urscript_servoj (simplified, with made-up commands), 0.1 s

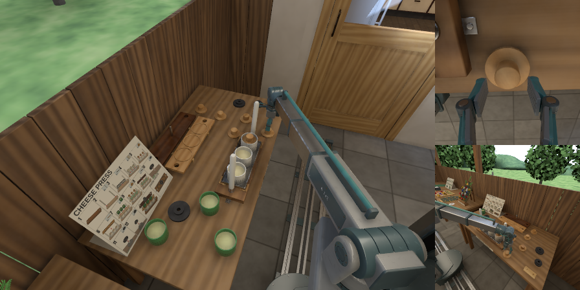R joints 64 81 201 201 0 -81 -64, 430 -762 70, 0 0 -100, 0 -100 0, 54. Torso joints 682. Base. Camera 329 331 1030, 25 -64 -73, -93 -36 -1
servoj([1.1091, 1.4135, 0.201, 0.201, 0.0027, -1.4121, -1.1099])
rq_move(110)
set_torso([0.682])
set_base([0.000, 0.000, 0.0000])

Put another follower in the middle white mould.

servoj([1.1091, 1.3939, 0.203, 0.203, 0.0027, -1.3926, -1.1104])
